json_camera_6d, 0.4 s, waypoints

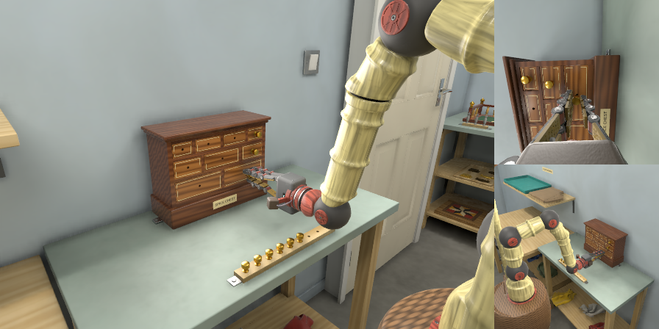R 17 34 940, -64 -26 72, 1 94 35, 15. Base. Camera 462, 0 -94 -35
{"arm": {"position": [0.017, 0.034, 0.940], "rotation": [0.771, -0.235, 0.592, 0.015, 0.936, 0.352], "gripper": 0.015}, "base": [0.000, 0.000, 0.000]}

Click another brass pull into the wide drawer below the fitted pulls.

{"arm": {"position": [0.015, 0.034, 0.945], "rotation": [0.771, -0.228, 0.594, -0.010, 0.929, 0.369], "gripper": 0.008}, "base": [0.000, 0.000, 0.000]}
